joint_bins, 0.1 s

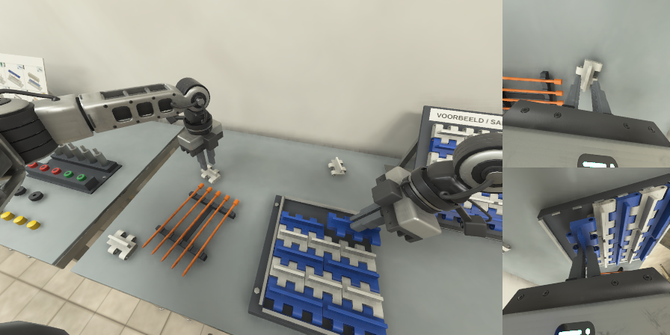R joints 91 67 -100 128 -86 61 -25, 350 -167 97, 5 39 -92, -99 12 0, 5. L joints 81 40 -89 84 -96 85 -74, 508 213 56, 0 0 -100, 88 -47 0, 21. Torso joints 436. Base. Head 10 45. Camera 120 14 452, 70 12 -71, 17 -99 0

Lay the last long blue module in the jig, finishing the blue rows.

128 128 128 128 128 128 128 0 128 128 128 127 128 128 127 48 128 128 128 128 128 128
